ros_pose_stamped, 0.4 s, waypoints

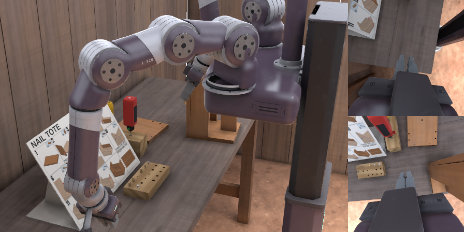R 331 -254 999, 44 2 -90, 3 -100 -1, 6. L 314 369 889, 1 -52 -85, -100 0 -1, 13. Base. Camera -205 1259 1663, 33 -85 -42, -93 -36 0
right_pose: {position: {x: 0.3315, y: -0.2543, z: 0.9989}, orientation: {x: -0.974, y: -0.016, z: -0.224, w: 0.008}}
right_gripper: {position: 0.0062}
left_pose: {position: {x: 0.3143, y: 0.3694, z: 0.8891}, orientation: {x: 0.679, y: -0.682, z: 0.196, w: 0.187}}
left_gripper: {position: 0.0125}
base: {forward: 0.0000, left: 0.0000, turn_left: 0.000}

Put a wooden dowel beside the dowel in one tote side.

right_pose: {position: {x: 0.3090, y: -0.3380, z: 1.0693}, orientation: {x: -0.976, y: 0.006, z: -0.218, w: 0.002}}
right_gripper: {position: 0.0000}
left_pose: {position: {x: 0.3144, y: 0.3701, z: 0.8888}, orientation: {x: 0.679, y: -0.685, z: 0.190, w: 0.186}}
base: {forward: 0.0000, left: -0.0002, turn_left: 0.000}
